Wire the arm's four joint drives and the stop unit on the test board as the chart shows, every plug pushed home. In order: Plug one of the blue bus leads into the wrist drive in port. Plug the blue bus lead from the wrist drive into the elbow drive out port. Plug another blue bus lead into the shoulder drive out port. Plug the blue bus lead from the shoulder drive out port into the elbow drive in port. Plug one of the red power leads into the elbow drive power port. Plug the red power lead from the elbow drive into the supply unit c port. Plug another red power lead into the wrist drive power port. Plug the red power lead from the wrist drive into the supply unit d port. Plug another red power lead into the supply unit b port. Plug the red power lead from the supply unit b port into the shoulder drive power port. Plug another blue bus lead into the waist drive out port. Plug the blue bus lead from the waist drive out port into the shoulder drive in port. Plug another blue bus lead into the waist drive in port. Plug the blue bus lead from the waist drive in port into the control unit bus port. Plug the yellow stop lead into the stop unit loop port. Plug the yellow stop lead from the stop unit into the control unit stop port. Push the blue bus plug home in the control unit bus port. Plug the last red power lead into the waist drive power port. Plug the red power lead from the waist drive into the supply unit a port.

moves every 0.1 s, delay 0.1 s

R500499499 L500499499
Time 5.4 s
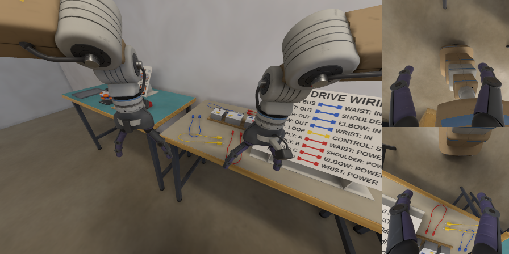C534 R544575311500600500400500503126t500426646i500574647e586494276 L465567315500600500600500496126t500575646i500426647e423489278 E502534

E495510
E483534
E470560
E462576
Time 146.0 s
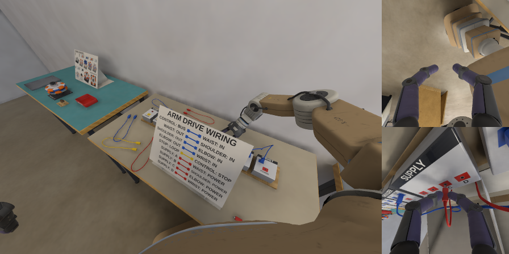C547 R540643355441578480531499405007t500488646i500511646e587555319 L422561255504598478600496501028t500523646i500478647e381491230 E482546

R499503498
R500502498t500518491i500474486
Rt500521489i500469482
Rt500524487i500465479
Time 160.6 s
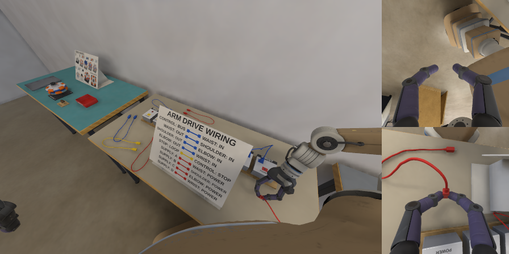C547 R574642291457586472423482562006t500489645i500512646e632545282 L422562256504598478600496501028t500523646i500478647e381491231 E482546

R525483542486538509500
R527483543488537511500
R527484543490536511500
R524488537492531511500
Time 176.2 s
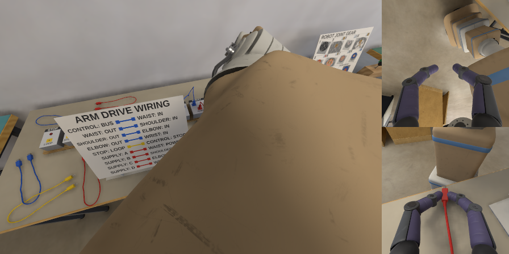C560 R525655291491557419401500511006t500488645i500510646e547559362 L427557194519597488567496574028t500523646i500478647e417486147 E435560

R509468538507479511500i500471483
R508473543507475511500t500523488i500466479
R507474547510476509500t500527485i500463475
R506472551513479508500t500530482i500459470
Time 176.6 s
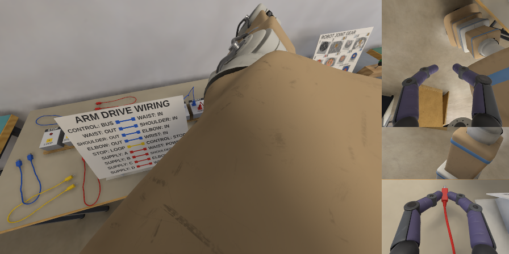C560 R529642305501565424402486487006t500487645i500510646e552544364 L427557194519598488567496574028t500523646i500478647e417486147 E435560

R505471553517484509500t500532480i500456466
R503472552520489512500
R499473553521491515500e530469482
R495474554522492518500e531474477
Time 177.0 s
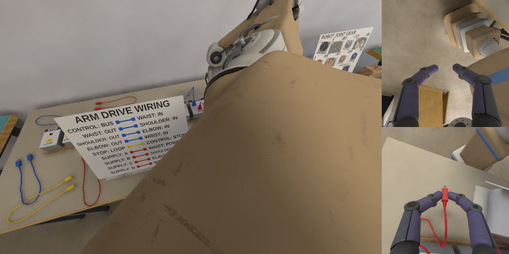C560 R531630330508583445413479455006t500488645i500510646e561530361 L427557194519597488567496574028t500523646i500478647e417486147 E435560

R489475553523492521500
R485477550523492523500
R479479550525491525500
R473483548527489526500
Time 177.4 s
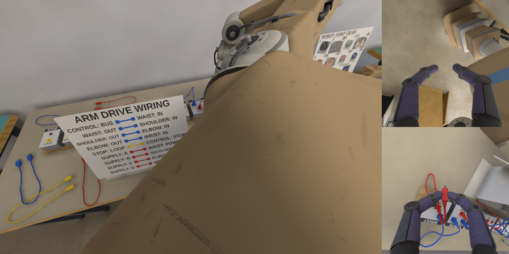C560 R526619355485596475427472437006t500488645i500510646e574519350 L427557194519597488567496574028t500523646i500478647e417486147 E435560

R467487544528486526500
R461490540528484525500
R454495532527480522500
R448499524525476519500e491526515
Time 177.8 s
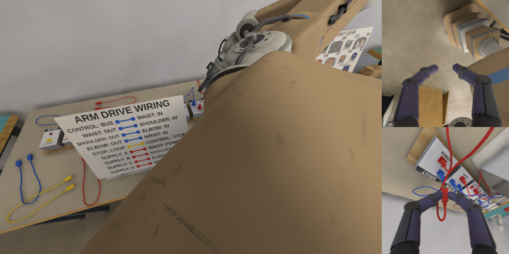C560 R513614373455589503449477417006t500488645i500510646e581519344 L427557194519598488567496574028t500523646i500478647e417486147 E435560

R444502513521474515500
R440503505517471512500
R439504497513467509500
R441505491511464506500
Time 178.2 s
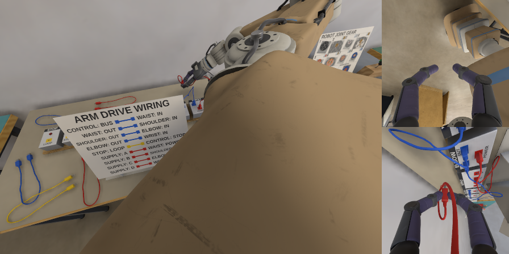C560 R486614383430571506493501400006t500488645i500510646e573529353 L427557194519598488567496574028t500523646i500478647e417486147 E435560

R450507487509463502500
R461509485507463498500
R474510486504465494500
R485511486501467492500e437512514
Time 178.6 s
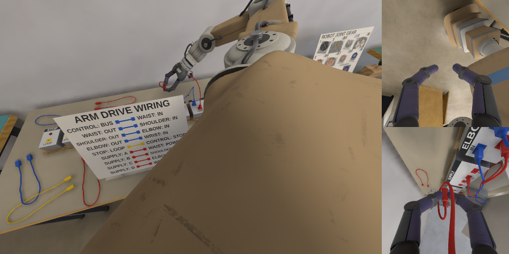C560 R464618378432569476546514412006t500488645i500510646e552537365 L427557194519598488567496574028t500523646i500478647e417486147 E435560

R493511485499470491500e433505508
R497512483500470491500
R499515480501467490500
R499516478503466490500
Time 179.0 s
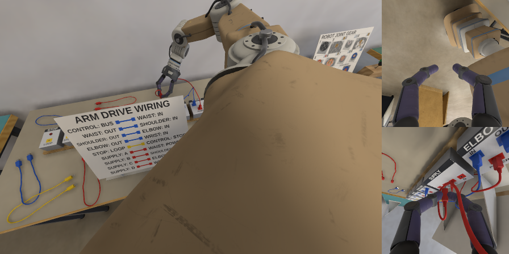C560 R461623372455575451579508439006t500488645i500510646e525541369 L427557193518598488567496574028t500523646i500478647e417486146 E435560

R498515476505468492500
R500515473505472493500
R501511474503482496500
R501506479502492498500t500530482i500458469
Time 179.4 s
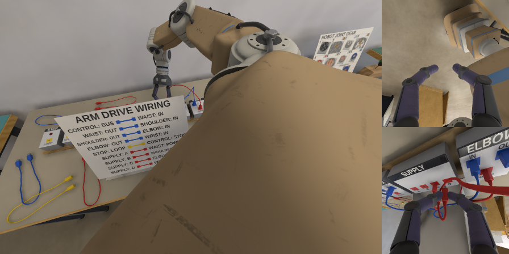C560 R461631362490580441598499482006t500488645i500510646e498542362 L427557193519597488567496574028t500523646i500478647e418486146 E435560

R501503487501497499500t500524487i500464477
R501500495t500519491i500472484
Rt500515494i500477489
hold
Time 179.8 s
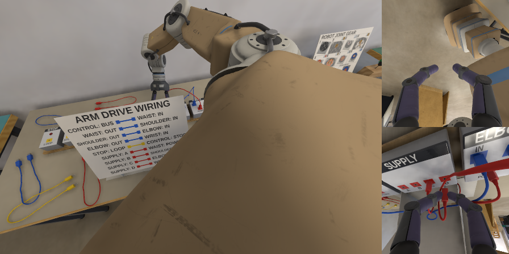C560 R461634356500582443600496495006t500487645i500510646e496542362 L427557193519598488567496574028t500523646i500478647e418486147 E435560

R501498498
hold
hold
hold
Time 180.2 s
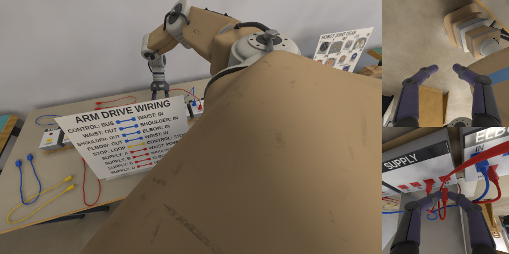C560 R461634355500582443600496495007t500487646i500510646e497542362 L427557193519597488567496574028t500523646i500478647e418486147 E435560

hold
hold
hold
hold
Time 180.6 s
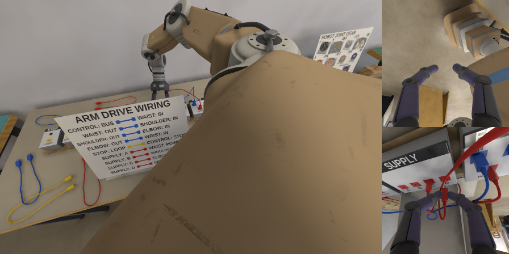C560 R461634355500582443600496495007t500487646i500510646e497542362 L427557193519598488567496574028t500523646i500478647e418486147 E435560

hold
hold
hold
hold
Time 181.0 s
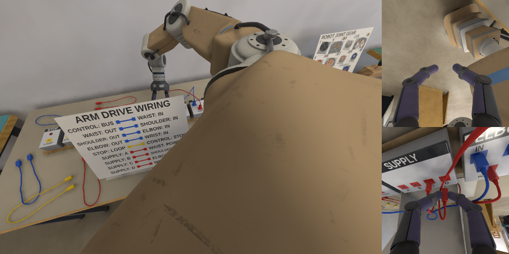C560 R461634355500582443600496495007t500487646i500510646e497542362 L427557193519598488567496574028t500523646i500478647e418486147 E435560

hold
hold
hold
hold
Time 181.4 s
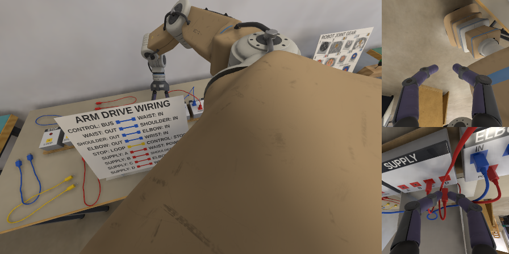C560 R461634355500582443600496495007t500487646i500510646e497542362 L427557193519598488567496574028t500523646i500478647e418486147 E435560

hold
hold
hold
hold
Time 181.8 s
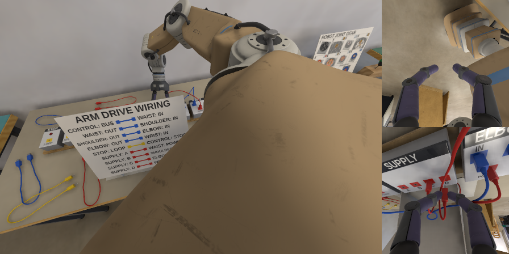C560 R461634355500582443600496495007t500487646i500510646e497542362 L427557193519598488567496574028t500523646i500478647e418486147 E435560

hold
hold
hold
hold
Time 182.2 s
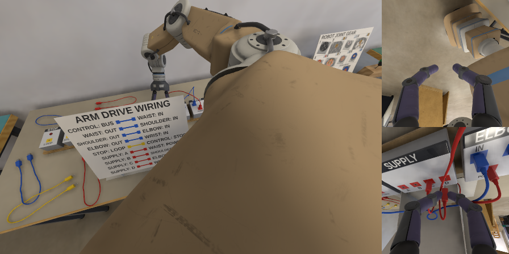C560 R461634355500582443600496495007t500487646i500510646e497542362 L427557193519598488567496574028t500523646i500478647e418486147 E435560

hold
hold
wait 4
R502504498501500501500
R502510497502500503500
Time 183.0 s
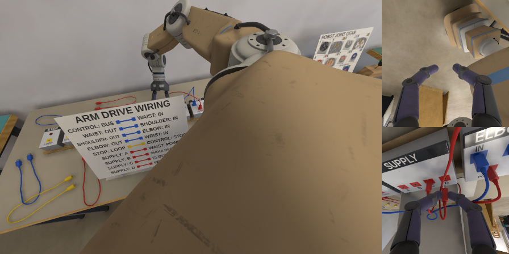C560 R461634355500582443600496495007t500487646i500510646e497542362 L427557193519598488567496574028t500523646i500478647e418486147 E435560

R502510497
R502507498501500501500
R501505499
R501504499
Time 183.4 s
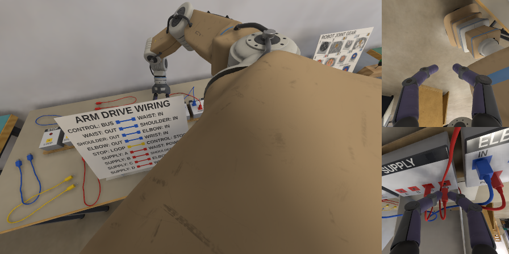C560 R461639355498583444600499495007t500487646i500510646e498544362 L427557193519598488567496574028t500523646i500478647e418486146 E435560

R501504498
R501504499t500518491i500474486
Rt500521489i500470482
Rt500524487i500465478
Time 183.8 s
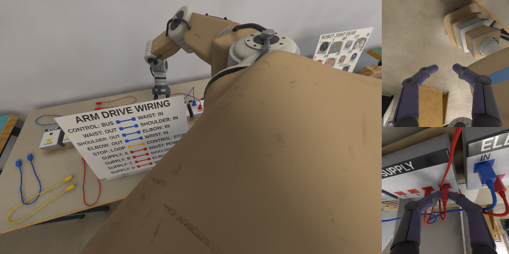C560 R461640355498583444600499495007t500487646i500510646e497546362 L427557194519598488567496574028t500523646i500478647e418486147 E435560

Rt500527485i500462474
Rt500530482i500458470
R501502498t500532479i500455465
R501505497
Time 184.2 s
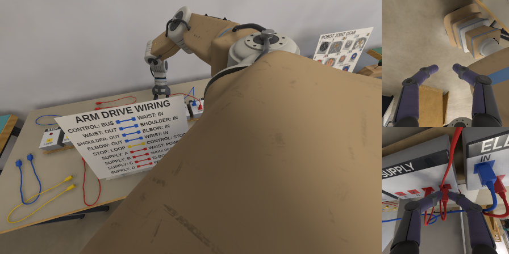C560 R461641355498583444600499495006t500488645i500510646e497546361 L427557194519598488567496574028t500523646i500478647e418486147 E435560

R501509496
R501511495t500531480
R501512496
hold
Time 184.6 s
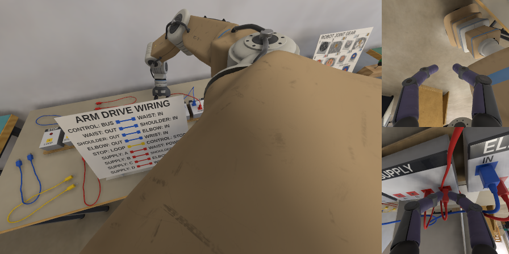C560 R461643355498583444600499494005t500489644i500511646e496548361 L427557194519598488567496574028t500523646i500478647e417486147 E435560

R501508498
R501508499
R502507499
R502503499
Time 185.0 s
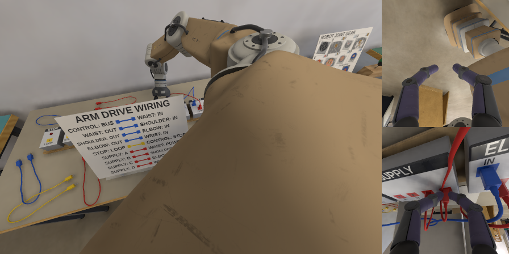C560 R460643355498583444600499494005t500489644i500511645e495548361 L427557194519598488567496574028t500523646i500478647e417486147 E435560

R503500499
R503500499
hold
hold
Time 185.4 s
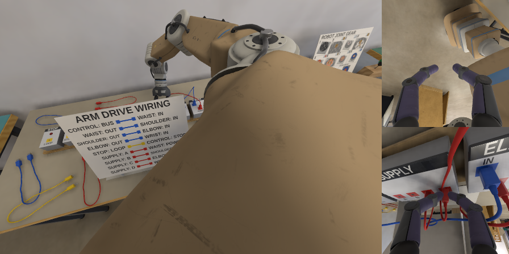C560 R461642355498583444600499495005t500489644i500511646e497547361 L427557194519597488567496574028t500523646i500478647e418486147 E435560

hold
R502499499
R502497500
hold
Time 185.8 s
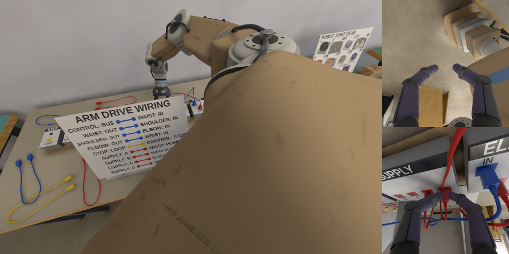C560 R461642355498583444600499495006t500489644i500511646e497547361 L427557194519598488567496574028t500523646i500478647e418486147 E435560

Rt500530481i500455466
R502499499t500522488i500465478
R502500499t500505497i500488494
Rt500493501i500507500
Rt500491502i500510501
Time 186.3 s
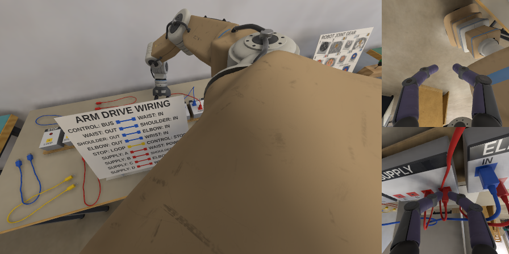C560 R461642355498583444600499495007t500488644i500511646e497547361 L427557193519598488567496574028t500523646i500478647e418486147 E435560

R501497501t500491502i500511501
R500491504
R501482509t500499500i500502500
R502475512
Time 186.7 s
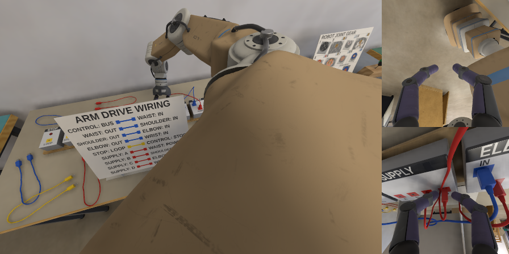C560 R461641356498583444600499495026t500478646i500521646e497547361 L427557194519597488567496574028t500523646i500478647e418486147 E435560

R502471515i500499500
R501472515t500501500
R501483508
R501493501
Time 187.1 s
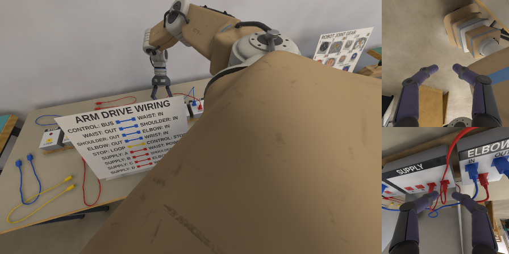C560 R462630363498583444600499494025t500479646i500520646e496540362 L427557193519598488567496574028t500523646i500478647e418486147 E435560

hold
hold
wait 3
R501498497
hold
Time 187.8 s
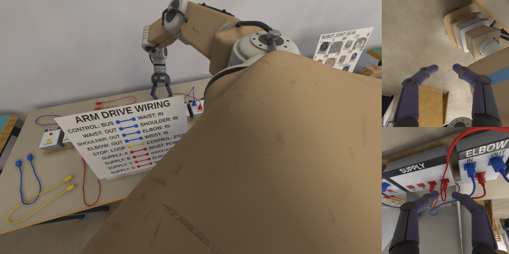C560 R462629364498583444600499495024t500479646i500520646e495539361 L427557193519598488567496574028t500523646i500478647e418486147 E435560

hold
hold
R501487501t500498500i500502500 L497507507504497497500t500499500i500501500e496506498
R500475503500499501500 L493515516509493493500e490515494
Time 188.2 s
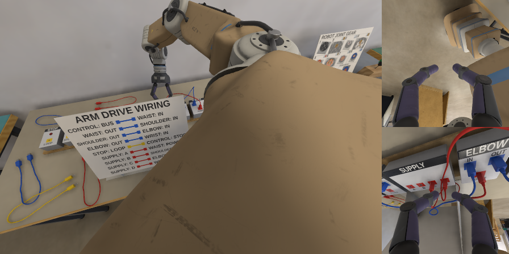C560 R462629363498583444600499495024t500479646i500520646e496539361 L427557194519598489567496574028t500523646i500478647e418486147 E435560

R498467501501498504500 L488523524513488490500e481529490
R498466495502497508500e520481509 L484529529517483487500
R499472488503495514500e540489514 L481534534521478485500
R499479483503494518500 L480536535522473483500
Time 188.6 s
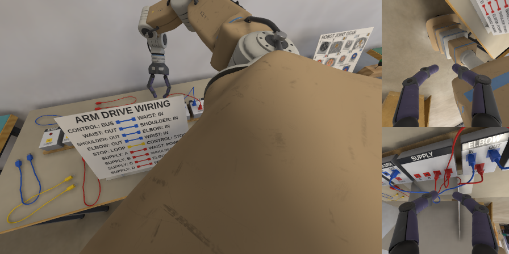C560 R461617364494584446600506497028t500477646i500522646e501531364 L423567204533594509552474581027t500522646i500479647e411498143 E435560

R497475479498496524500 L478535533522469483500
R493468476491499528500 L476532530520467485500
R486464475482501529500 L472532531517465486500
R479462476475499528500 L467534533515462487500
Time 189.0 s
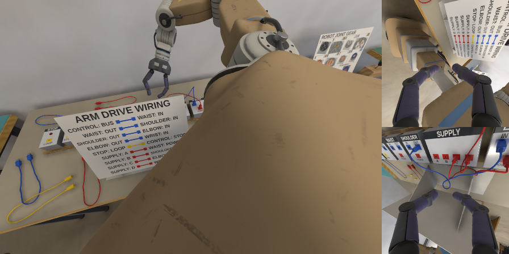C560 R458606356470576443592538502028t500477646i500522646e526531369 L413581220542575551506442581026t500522646i500479647e407520132 E435560

R471463479477490527500 L463533530512461489500
R467463480485482526500 L462531525509460490500
R474458477495479517500 L462530519507460489500e501527500
R486451475504480507500 L463527513507459488500e500523503
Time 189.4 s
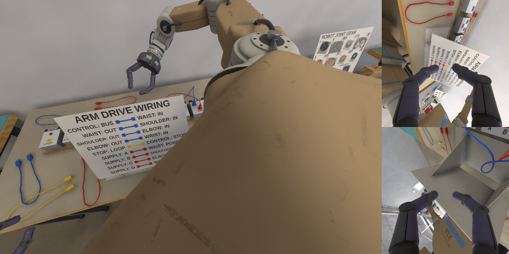C560 R444587345459539418569572499028t500477646i500522646e524535369 L395597236512558581449434555026t500522646i500479647e408535129 E435560

R501450476511487496500 L466524505506460489500
R513452478516493488500 L466523499506459488500
R522460482522496483500 L468519493506460488500
R527466485527496480500 L468517488506460488500
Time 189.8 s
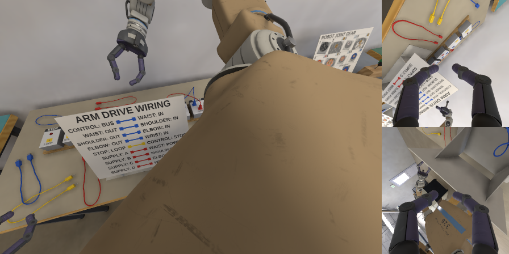C560 R446568336476557421573564524028t500477646i500522646e518520367 L379608238474553581417444510026t500522646i500479647e408545131 E435560

R530473487527497481500e492446477 L469515481507461489500
R531476488526497483500e495448474 L468513474509460489500
R527481490522498486500e496457475 L471510468510460490500
R522486492517498490500e495468479 L472508464511460491500
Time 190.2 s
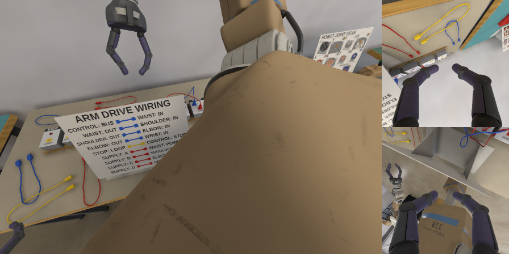C560 R459557332496586449584531545028t500477646i500522646e519498360 L364614229442552562419461456026t500522646i500479647e409553132 E435560

R513493495509499494500 L474507460512461492500
R505497498 L474505456513460493500e502509502
L476505452513460494500e502507501
L478504450514461495500
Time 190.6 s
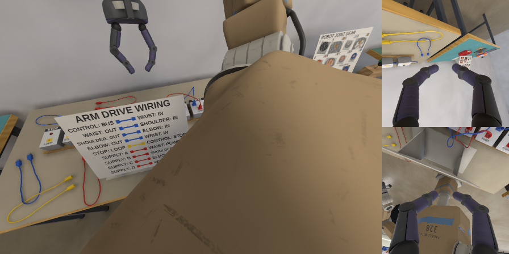C560 R463555331503591459585519549028t500477646i500522646e518490355 L352617210421552531454482413026t500522646i500479647e411557132 E435560

L481504447514462496500
L484504444515461497500
L488504444515462498500
L490505443515462499500
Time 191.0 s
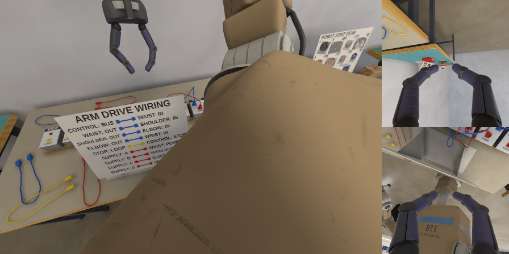C560 R463555331503591459585519549028t500477646i500522646e518490354 L343620187416554496507504400026t500522646i500479647e414561130 E435560

L494507444514463500500
L498509442515462501500
L503511445515463501500
L506512447516462501500
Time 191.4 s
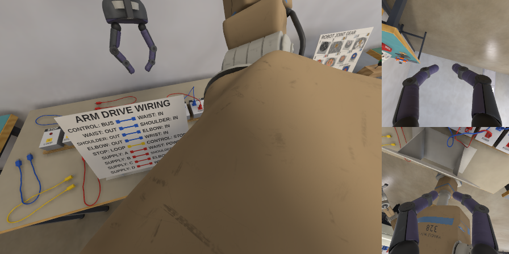C560 R463555331503591459585519549028t500477646i500522646e518490354 L341624162427559465557525422026t500522646i500479647e422571128 E435560

L508509454516465499500
L509507460516468497500
L509506465516470495500
L509505468516471493500
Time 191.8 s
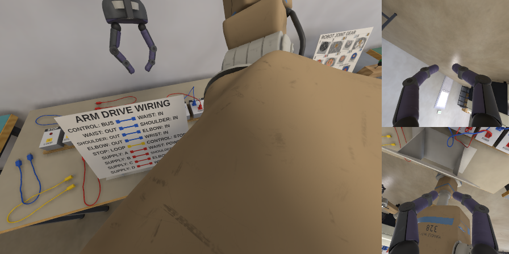C560 R463555331503591459585519549028t500477646i500522646e518490354 L344628144448570451585536461026t500522646i500479647e430584133 E435560

L510504474516473492500
L510504480515475492500
L509503485512480493500
L507502489508486494500
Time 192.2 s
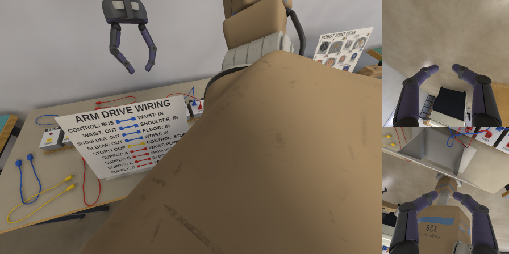C560 R463555331503591459585519549028t500477646i500522646e518490354 L349632131479587456596528510026t500522646i500479647e429589144 E435560

L504500494504492497500
L502498498
hold
L501498500500500500500
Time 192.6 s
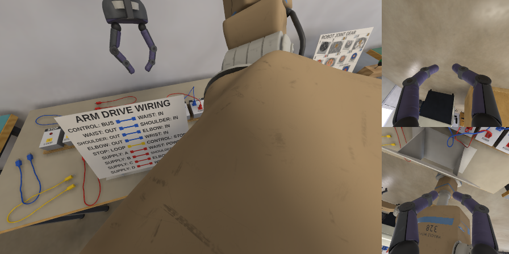C560 R463555331503591459585519549028t500477646i500522646e518490354 L351632129487590459595523521026t500522646i500479647e426588146 E435560

hold
hold
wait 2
R502499501
L501498501
